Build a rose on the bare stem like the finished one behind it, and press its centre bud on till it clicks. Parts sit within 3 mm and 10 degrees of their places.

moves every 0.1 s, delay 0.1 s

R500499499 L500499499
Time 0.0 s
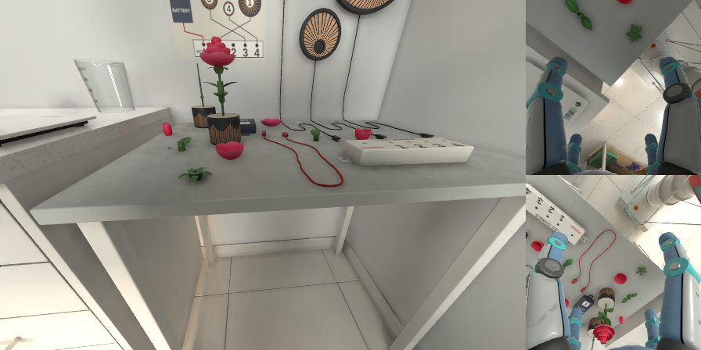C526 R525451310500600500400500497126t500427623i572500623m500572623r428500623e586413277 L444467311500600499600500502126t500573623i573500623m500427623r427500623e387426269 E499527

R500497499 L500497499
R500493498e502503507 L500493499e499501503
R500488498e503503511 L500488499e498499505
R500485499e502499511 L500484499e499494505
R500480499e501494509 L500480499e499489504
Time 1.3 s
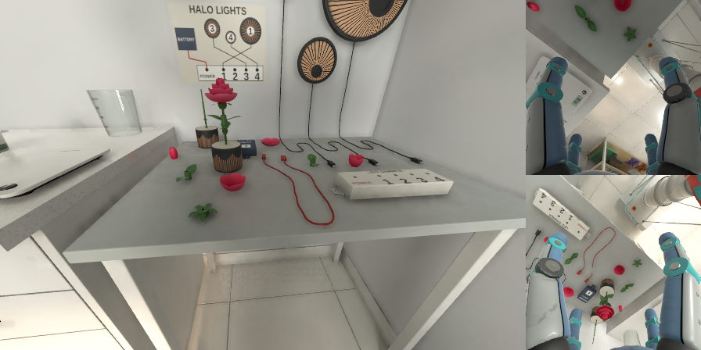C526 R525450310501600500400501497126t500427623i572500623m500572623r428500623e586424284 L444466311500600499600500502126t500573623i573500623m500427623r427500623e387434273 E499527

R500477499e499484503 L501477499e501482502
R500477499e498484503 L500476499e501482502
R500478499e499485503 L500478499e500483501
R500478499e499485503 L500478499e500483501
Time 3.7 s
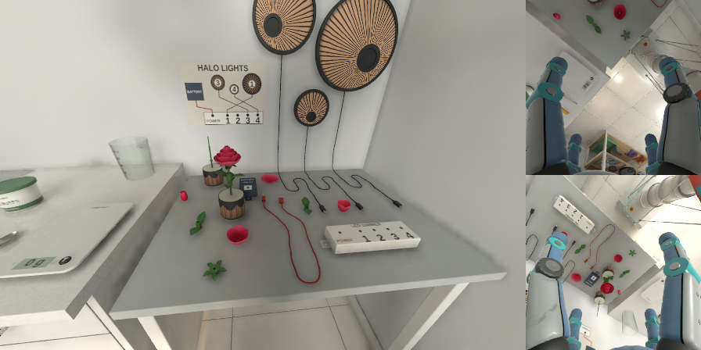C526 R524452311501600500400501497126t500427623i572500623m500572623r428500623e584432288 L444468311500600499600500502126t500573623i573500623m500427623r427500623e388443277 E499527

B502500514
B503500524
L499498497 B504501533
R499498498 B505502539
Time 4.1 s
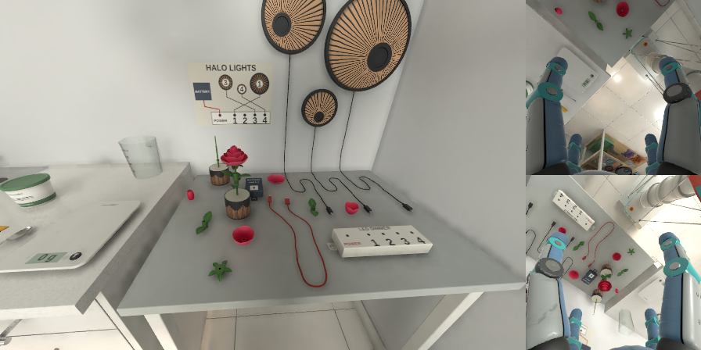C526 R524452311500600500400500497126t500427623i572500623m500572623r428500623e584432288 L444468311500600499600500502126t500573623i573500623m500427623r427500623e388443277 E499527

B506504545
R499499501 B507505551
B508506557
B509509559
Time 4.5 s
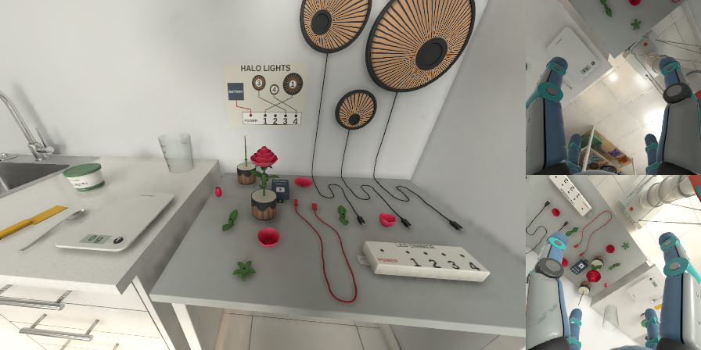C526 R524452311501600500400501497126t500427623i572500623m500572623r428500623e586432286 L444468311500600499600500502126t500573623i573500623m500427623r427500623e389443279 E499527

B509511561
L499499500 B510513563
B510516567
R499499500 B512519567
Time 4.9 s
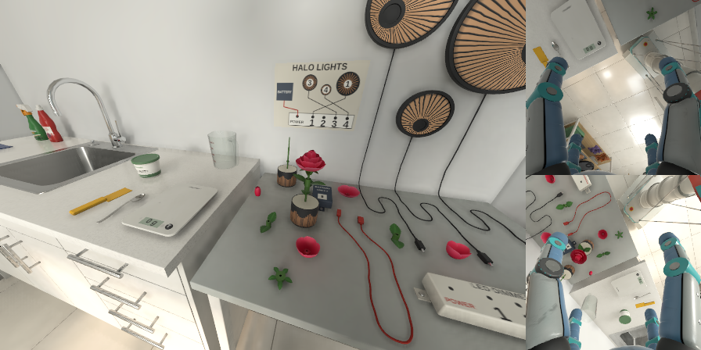C526 R524452311500600500400500497126t500427623i572500623m500572623r428500623e586432285 L444468311500600499600500502126t500573623i573500623m500427623r427500623e389443280 E499527

B513522566
B514524562
B515527560
B515529559
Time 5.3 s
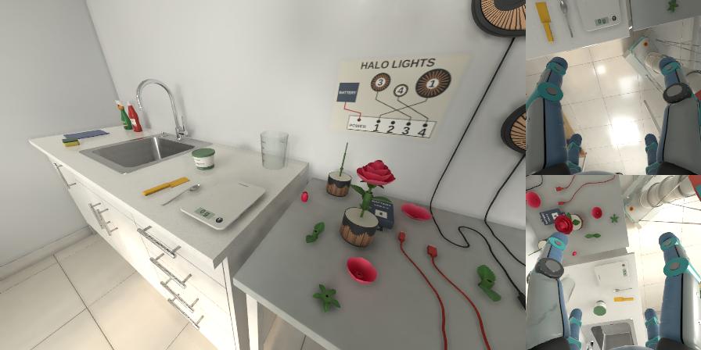C526 R524452311501600500400501497126t500427623i572500623m500572623r428500623e586432285 L444468311500600500600500502126t500573623i573500623m500427623r427500623e389443280 E499527

L499499500 B514531556
B514534553
B513536548
B511538543
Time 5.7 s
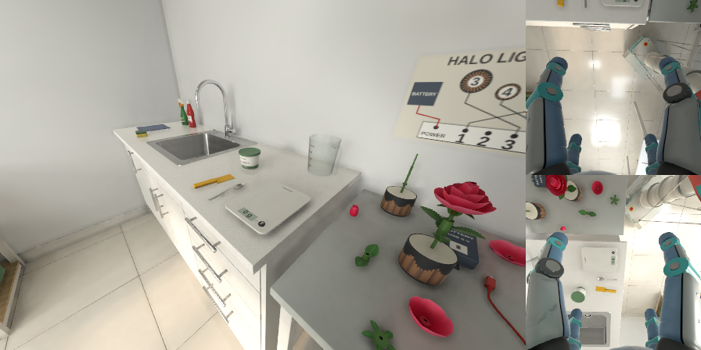C526 R524452311501600500400501497126t500427623i572500623m500572623r428500623e586432286 L444468311500600500600500502126t500573623i573500623m500427623r427500623e389443279 E499527

R500499499 B510540537
L500498499 B509542530
B508544523
B506546517
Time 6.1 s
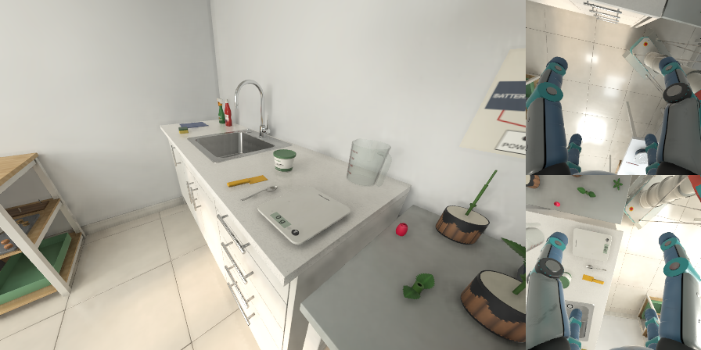C526 R524452311501600500400501497126t500427623i572500623m500572623r428500623e584432289 L444468311500600500600500502126t500573623i573500623m500427623r427500623e387443277 E499527

B505547509
B503549500
B501550492
L502498497
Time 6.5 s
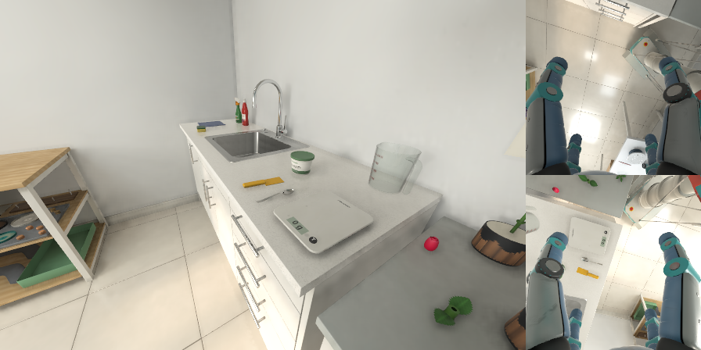C526 R524452311501600500400501497126t500427623i572500623m500572623r428500623e584432288 L444468311500600499600500502126t500573623i573500623m500427623r427500623e387443276 E499527

hold
hold
hold
hold
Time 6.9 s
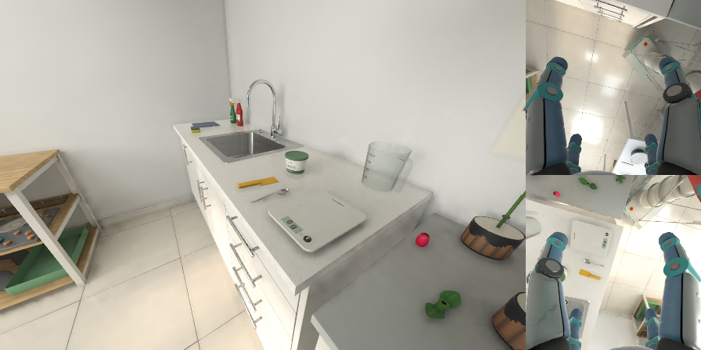C526 R524452311500600500400501497126t500427623i572500623m500572623r428500623e584432288 L444468311500600499600500502126t500573623i573500623m500427623r427500623e387443277 E499527

hold
R501499499
hold
hold
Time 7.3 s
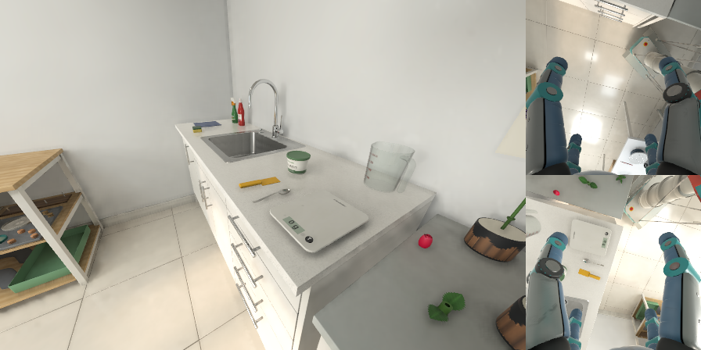C526 R524452311501600500400501497126t500427623i572500623m500572623r428500623e584432288 L444468311500600499600500502126t500573623i573500623m500427623r427500623e387443277 E499527

hold
B500500500 E497500
E481502
E453506
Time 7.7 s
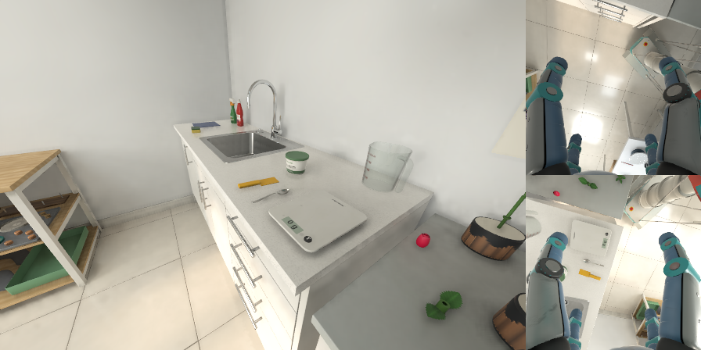C526 R524452311501600500400501496126t500427623i572500623m500572623r428500623e583432290 L444468311500600500600500503126t500573623i573500623m500427623r427500623e387443275 E498527

R498499499 L498499497 E419511
L499498495 E389514
R501498496 E368517
R503499500 L502498501 E360518
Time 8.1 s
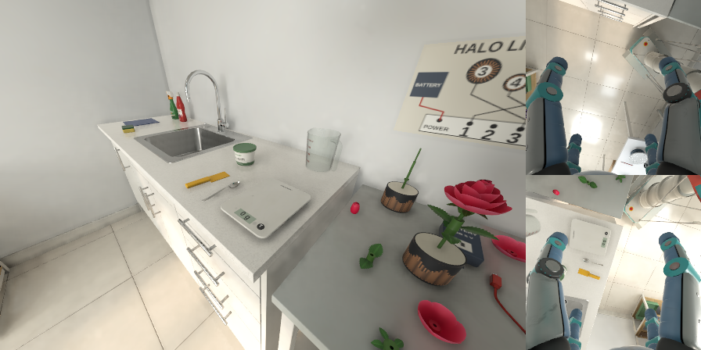C528 R494451314500600501407501462126t500427623i572500623m500572623r428500623e557431315 L419467286500600500593500537126t500573623i573500623m500427623r427500623e377442235 E478530

E367517
E388514
R501498498 E420510
hold
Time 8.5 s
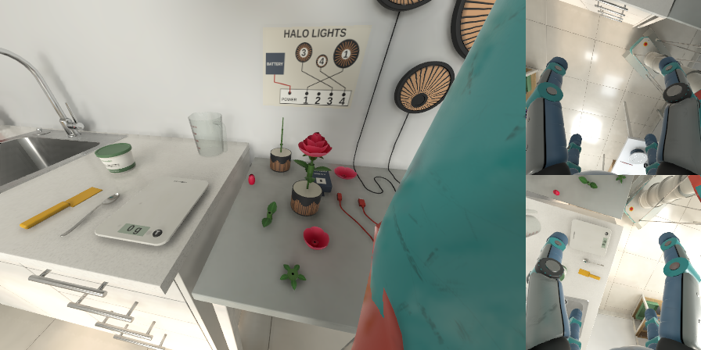C533 R450449299500600501441501419126t500427623i572500623m500572623r428500623e505429333 L401465236501600500560500580126t500573623i573500623m500427623r427500623e393441170 E447534

hold
hold
hold
L501499499
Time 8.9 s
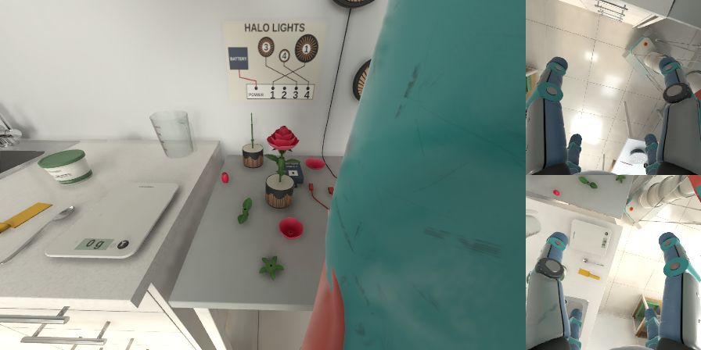C533 R443449293500600501450501413126t500427623i572500623m500572623r428500623e493429332 L401465225501600500551500586126t500573623i573500623m500427623r427500623e400440159 E441534

hold
hold
R504508503500501500500t500507500i494500500m500494500r506500500e506500506
R508519507500502500500t500512500i488500500m500488500r512500500e514500513
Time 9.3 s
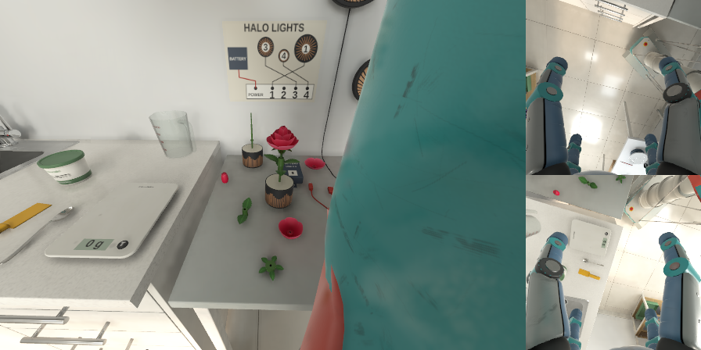C533 R443451294500600501450501414126t500429623i571500623m500571623r429500623e494429334 L401465225501600500551500586126t500573623i573500623m500427623r427500623e400440159 E441534

R513531512500503500500t500511500i489500500m500489500r511500500e523500520
R517541515500504500500t500509499i490500499m500490499r510500499e528500522
R518546517500505500500t500506500i490500500m500490500r510500500e527508524
R518547517500505500500t500505500i489500500m500489500r511500500e523517524
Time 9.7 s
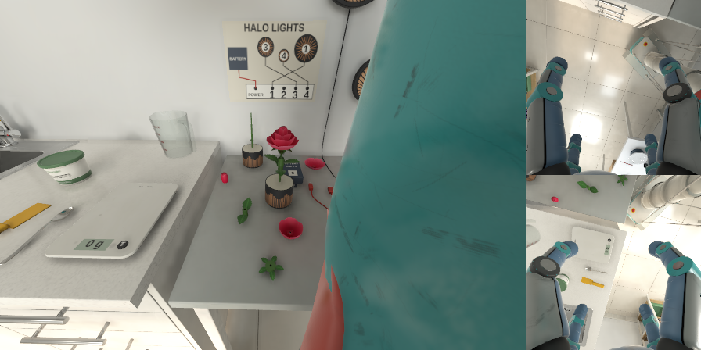C533 R448465299500600501446501416103t500441623i558500623m500558623r442500623e502429340 L401465225500600500551500586126t500573623i573500623m500427623r427500623e400440159 E441534

R518548517500505500500t500505500i488500500m500488500r512500500e521521523
R518548517500505500500t500506500i489500500m500489500r511500500
R519547517500505500500t500507500i489500500m500489500r511500500
R519547517500505500500t500508500i488500500m500488500r512500500
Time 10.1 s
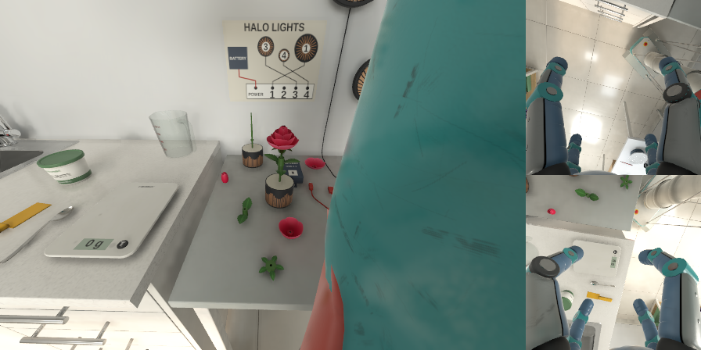C533 R456486307500600501439501421084t500448623i545500623m500546623r455500623e511437350 L401465225501600500551500586126t500573623i573500623m500427623r427500623e400440159 E441534

R518548517500504500500t500509500i488500500m500488500r512500500
R518548518500504500500t500509500i488500500m500488500r512500500
R518548518500505500500t500511500i487500500m500487500r513500500
R519548517500505500500t500512500i487500500m500487500r513500500
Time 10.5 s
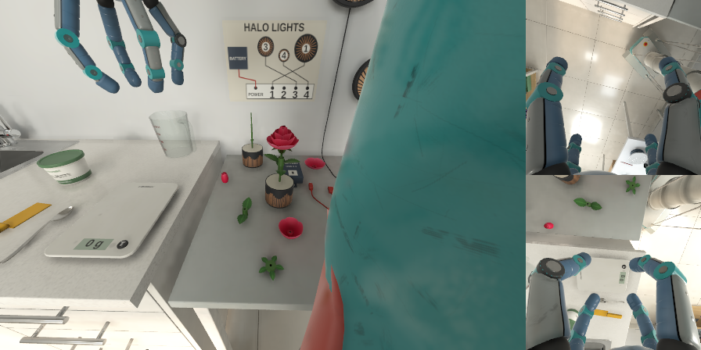C533 R463508315500600500434501425060t500458623i532500624m500532624r468500624e520447357 L401465225501600500551500586126t500573623i573500623m500427623r427500623e400440159 E441534

R519548517500505501500t500512500i488500500m500488500r512500500
R518547517500505501500t500513500i494500500m500494500r506500500
R518547517500505500500t500513499i496500499m500496499r504500499
R518548518500505500500t500504498i492500497m500492497r508500497
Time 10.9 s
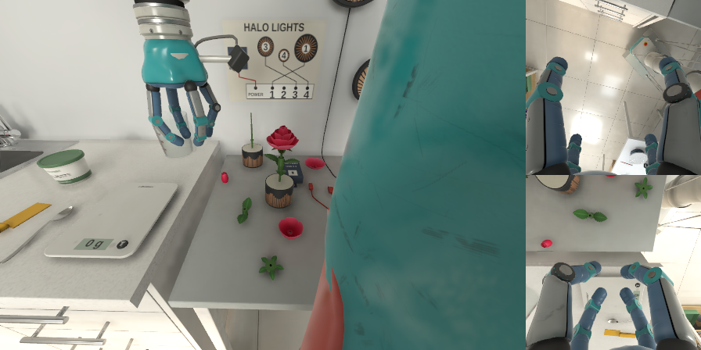C533 R471529322500600500428500430033t500474623i521500624m500521624r479500624e528457361 L401465225500600500551500586126t500573623i573500623m500427623r427500623e400440159 E441534

R519548518500505500500t500512494i479500489m500479489r521500489
R519547517501505500500t500501500i498500499m500498499r502500499
R519548517501505500500t500510497i489500495m500489495r511500495
R518548517500505500500t500515493i484500489m500483489r516500489e511520501
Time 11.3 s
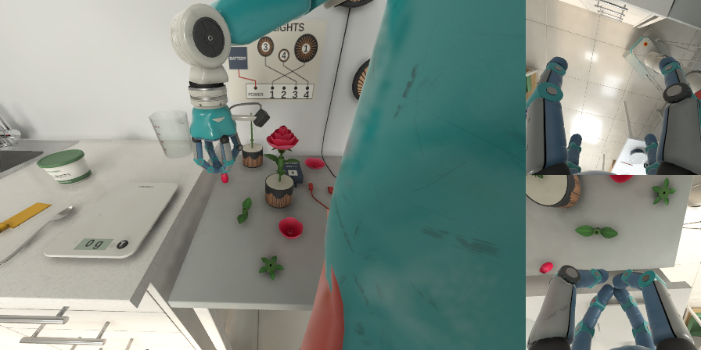C533 R478550330500600500423500436014t500482621i510500619m500510619r490500619e535467363 L401465225500600500551500586126t500573623i573500623m500427623r427500623e400440159 E441534

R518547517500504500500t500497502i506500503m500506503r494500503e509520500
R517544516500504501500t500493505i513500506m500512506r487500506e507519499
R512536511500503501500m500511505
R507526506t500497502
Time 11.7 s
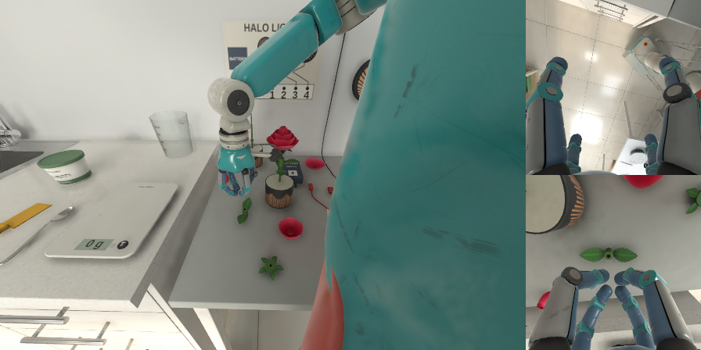C533 R485571337500600500419500441018t500483622i514500621m500514622r486500621e539476363 L401465225500600500551500586126t500573623i573500623m500427623r427500623e400441159 E441534

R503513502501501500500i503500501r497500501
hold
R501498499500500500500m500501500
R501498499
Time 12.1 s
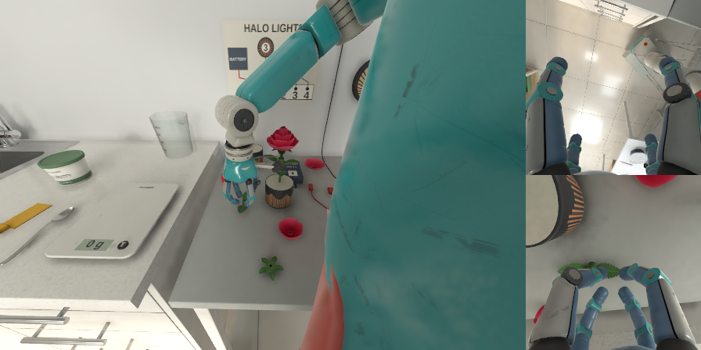C533 R486577338500600500419500442023t500481623i518500623m500518623r481500623e539480363 L401465225501600500551500586126t500573623i573500623m500427623r427500623e400441159 E441534

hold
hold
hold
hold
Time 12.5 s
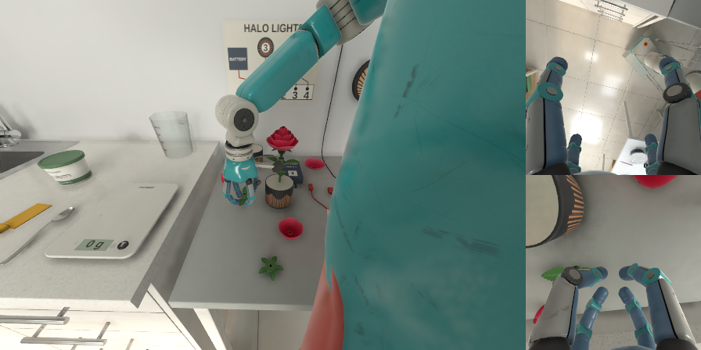C533 R486576338500600500419500442024t500481623i519500623m500519623r481500623e539480363 L401465225500600500551500586126t500573623i573500623m500427623r427500623e400441159 E441534

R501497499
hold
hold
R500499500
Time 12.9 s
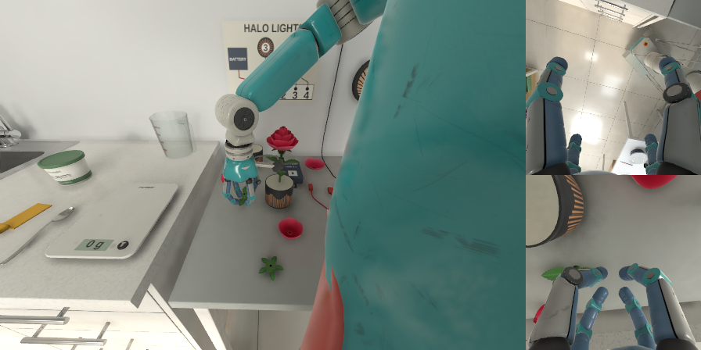C533 R486576338500600500419500442024t500481623i519500623m500519623r481500623e539480363 L401465225500600500551500586126t500573623i573500623m500427623r427500623e400441159 E441534

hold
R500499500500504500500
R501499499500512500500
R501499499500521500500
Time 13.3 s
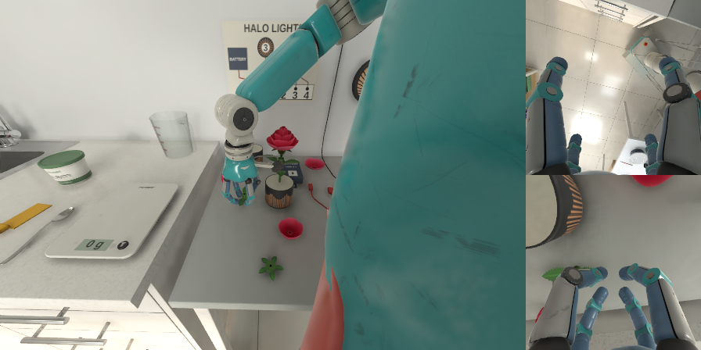C533 R486576338500600500416500446024t500481623i519500623m500519623r481500623e539480363 L401465225500600500551500586126t500573623i573500623m500427623r427500623e400441159 E441534

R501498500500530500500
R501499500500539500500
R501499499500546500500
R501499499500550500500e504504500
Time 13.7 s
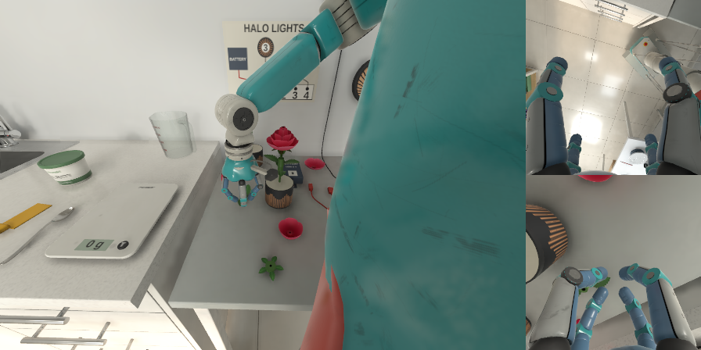C533 R486576338500600500400500501024t500481623i519500623m500519623r481500623e541483362 L401465225500600500551500586126t500573623i573500623m500427623r427500623e400441159 E441534

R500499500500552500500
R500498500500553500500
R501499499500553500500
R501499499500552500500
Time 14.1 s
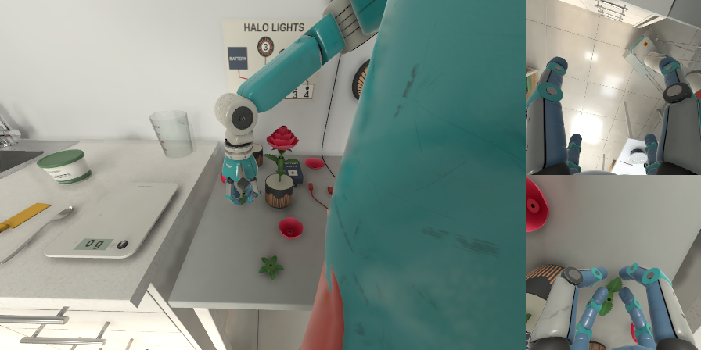C533 R486575338500600500423500564024t500481623i519500623m500519623r481500623e543484362 L401465225501600500551500586126t500573623i573500623m500427623r427500623e400440159 E441534

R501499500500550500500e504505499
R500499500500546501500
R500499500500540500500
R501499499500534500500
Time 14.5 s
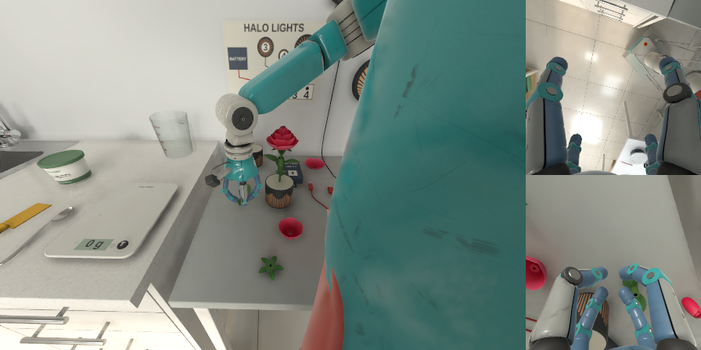C533 R486576338500600500491500600024t500481623i519500623m500519623r481500623e545488362 L401465225500600500551500586126t500573623i573500623m500427623r427500623e400440159 E441534

R501498500501529500500
R501498501500524500500
R500499505500521500500
R499500510500520500500e501500500
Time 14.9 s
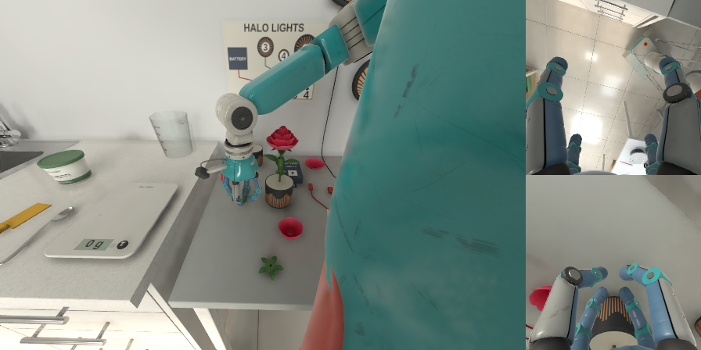C533 R486576339500600500529500596024t500481623i519500623m500519623r481500623e546489361 L401465225500600500551500586126t500573623i573500623m500427623r427500623e400440159 E441534

R498500513500519500500e501497501
R498499517500519500500
R499499519500519500500
R499500521500519500500
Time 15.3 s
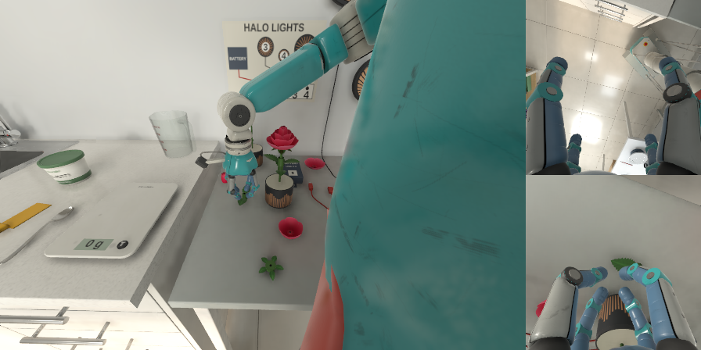C533 R485576345500600500552500585024t500481623i519500623m500519623r481500623e547489361 L401465225500600500551500586126t500573623i573500623m500427623r427500623e400440159 E441534

R498500520500518500500
R497500517501517500500
R498500514501515500500
R499499512500512500500
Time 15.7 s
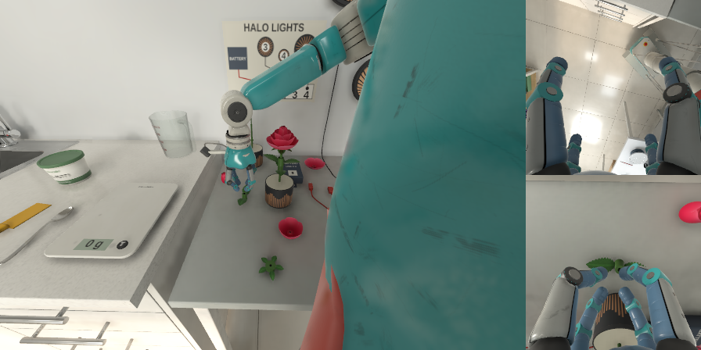C533 R484577353500600500573500569024t500481623i519500623m500519623r481500623e547489361 L401465225500600500551500586126t500573623i573500623m500427623r427500623e400440159 E441534

R500499508500510500500
R501499504500507500500
R501499502
hold
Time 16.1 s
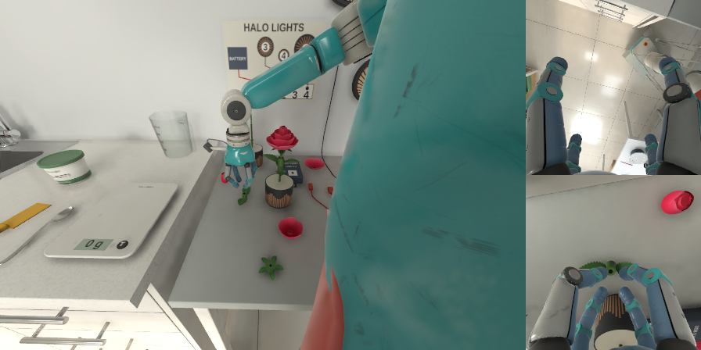C533 R483577356500600500581500559024t500481623i519500623m500519623r481500623e547489361 L401465225500600500551500586126t500573623i573500623m500427623r427500623e400440159 E441534

hold
hold
R501505497
R502512495501502501500
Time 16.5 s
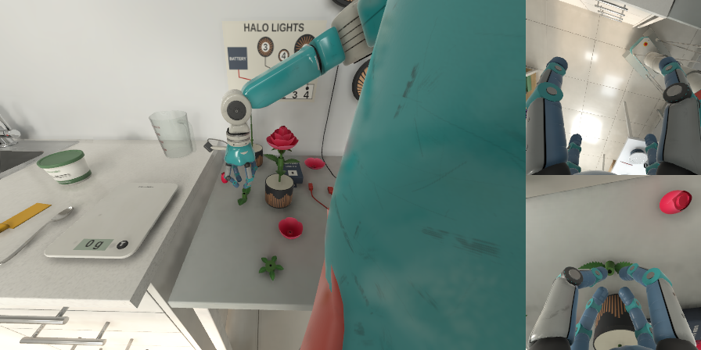C533 R483578356500600500581500559024t500481623i519500623m500519623r481500623e547490361 L401465225500600500551500586126t500573623i573500623m500427623r427500623e400440159 E441534

R503516495
R503516496500502500500
R502514497
R501510499
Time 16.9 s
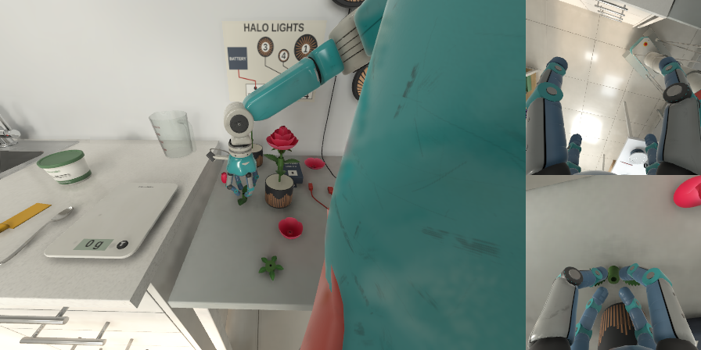C533 R484584355500600500583500556024t500481623i519500623m500519623r481500623e547493360 L401465225500600500551500586126t500573623i573500623m500427623r427500623e400440159 E441534

R501505500
R501501500
hold
hold
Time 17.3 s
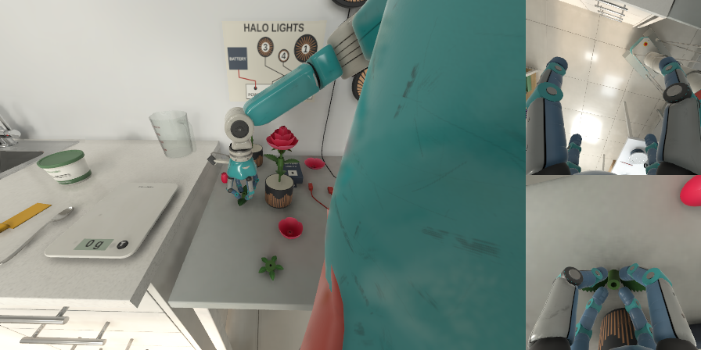C533 R484586355500600500583500556023t500482623i518500623m500519623r482500623e546495360 L401465225500600500551500586126t500573623i573500623m500427623r427500623e400440159 E441534

hold
hold
hold
hold
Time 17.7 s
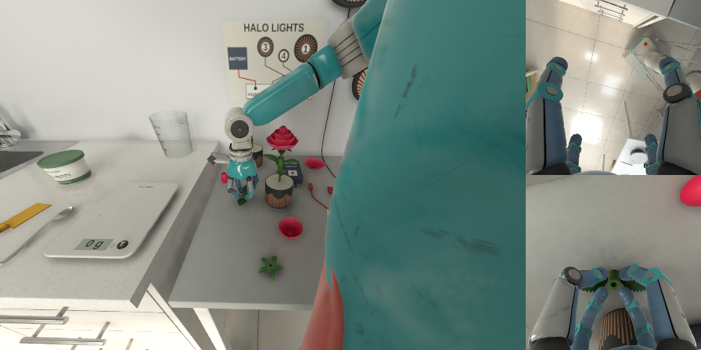C533 R484586355500600500583500556023t500482623i518500623m500519623r482500623e546495360 L401465225500600500551500586126t500573623i573500623m500427623r427500623e400440159 E441534

hold
Rr499500501
Rm500501501
hold
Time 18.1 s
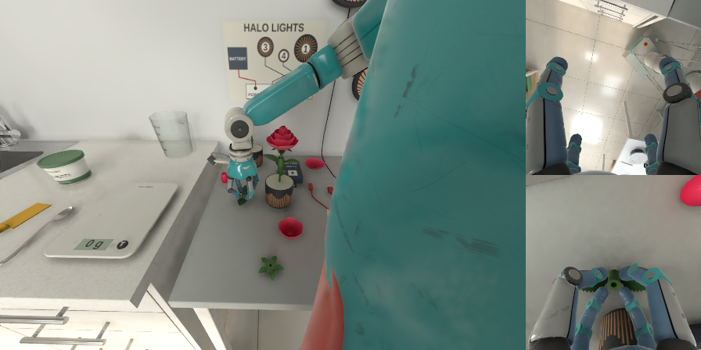C533 R484586355500600500583500556023t500482623i518500623m500519623r482500623e546495360 L401465225500600500551500586126t500573623i573500623m500427623r427500623e400440159 E441534

Rt500504500i496500500m500496500r505500500
Ri495500500m500495500
Rt500505500m500495500r505500500
Rt500505500i495500500m500495500r505500500
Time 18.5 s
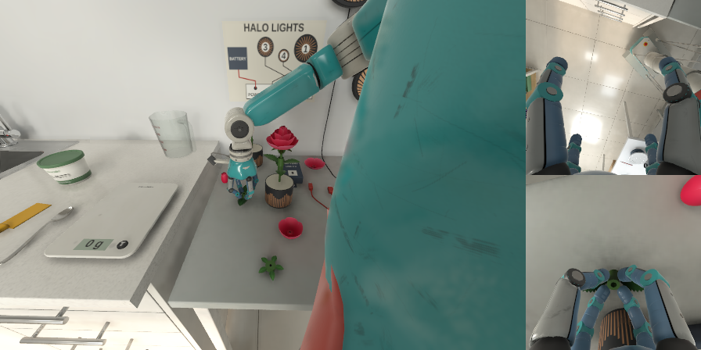C533 R484586355500600500583500556017t500485623i515500623m500515623r486500623e546495360 L401465225500600500551500586126t500573623i573500623m500427623r427500623e400440159 E441534

Rt500504500i495500500m500495500r505500500
Rt500499500i497500500m500496500r501500500
Rt500503498i495500497m500494497r506500497
Rt500507496i490500494m500489494r510500494
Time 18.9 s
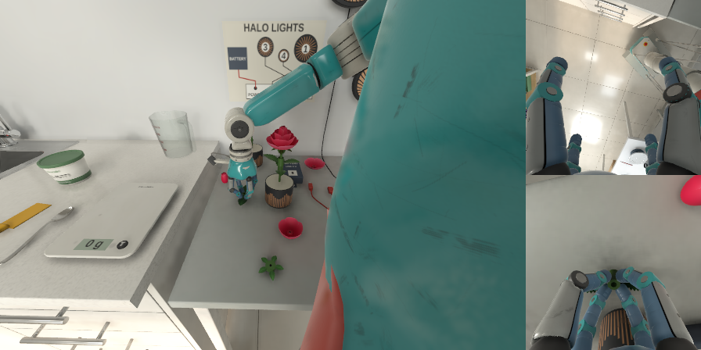C533 R484586355500600500583500556012t500487623i513500624m500513624r487500624e546495360 L401465225500600500551500586126t500573623i573500623m500427623r427500623e400440159 E441534

Rt500510495i487500492m500487492r514500492
hold
R500493499
R500484500
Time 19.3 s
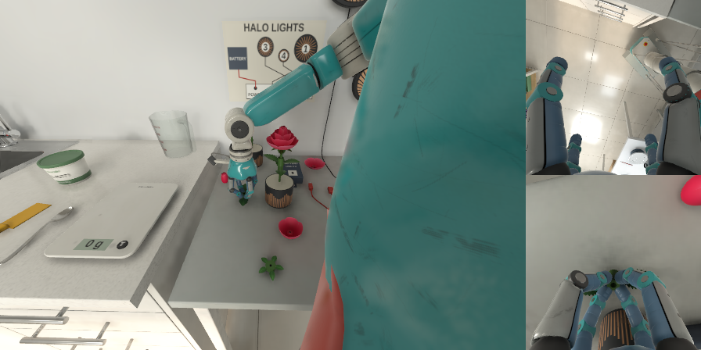C533 R484586355500600500583500556009t500488623i512500622m500511623r489500623e546495360 L401465225500600500551500586126t500573623i573500623m500427623r427500623e400440159 E441534

R499471501500498500500e504481505
R497460503500494500500e504475506
R495458506500490500500e504476505
R492465509500485500500e500480504
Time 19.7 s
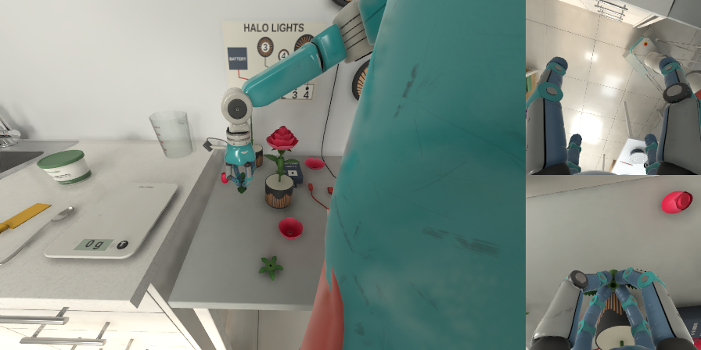C533 R483573356500600500579500561009t500488623i512500622m500511623r489500623e548488361 L401465225500600500551500586126t500573623i573500623m500427623r427500623e400440159 E441534

R491472511500482500500
R491475511500482500500
R492476512500482500500
R494477513500481500500
